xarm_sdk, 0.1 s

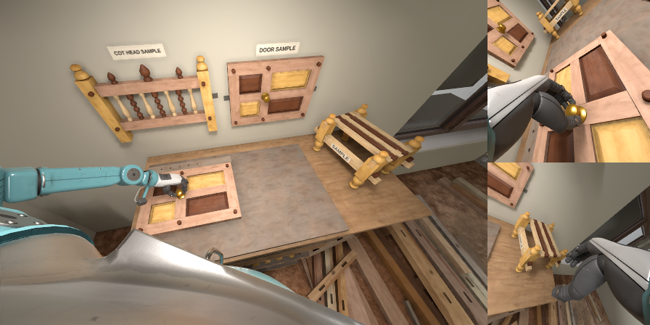R 469 -426 417, 21 -2 -98, 97 -10 21, 58, tips 15 11 125, 21 84 126, 5 84 126. L 337 411 75, 0 1 -100, -81 58 0, 23, tips 16 -28 124, 24 -66 125, 6 -66 125. Base. Head 19 50. Camera 92 25 703, 61 21 -77, 33 -95 0
right.set_servo_cartesian([469.5, -426.1, 416.6, 167.9, 0.1, 84.0])
right.set_gripper_position(516)
right.move_thumb(15.5, 10.6, 124.5)
right.move_index(21.3, 83.7, 125.6)
right.move_middle(4.7, 84.1, 125.8)
left.set_servo_cartesian([337.1, 410.6, 74.7, 179.9, 0.5, -125.7])
left.set_gripper_position(200)
left.move_thumb(16.3, -28.3, 124.0)
left.move_index(23.7, -65.5, 125.1)
left.move_middle(6.2, -66.2, 125.0)
base.move(0.0, 0.0, 0.0)
head.move(19.1, 50.1)

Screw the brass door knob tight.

right.set_servo_cartesian([469.7, -425.8, 416.6, 167.9, 0.1, 84.0])
right.set_gripper_position(518)
right.move_thumb(15.5, 10.8, 124.5)
right.move_index(21.3, 84.3, 125.6)
right.move_middle(4.7, 84.3, 125.8)
left.set_servo_cartesian([338.4, 410.9, 74.8, 180.0, 0.4, -136.3])
left.set_gripper_position(67)
left.move_thumb(14.9, -38.3, 121.4)
left.move_index(22.8, -61.4, 124.1)
left.move_middle(6.3, -62.4, 123.5)
base.move(0.0, 0.1, 0.0)
head.move(19.0, 50.1)
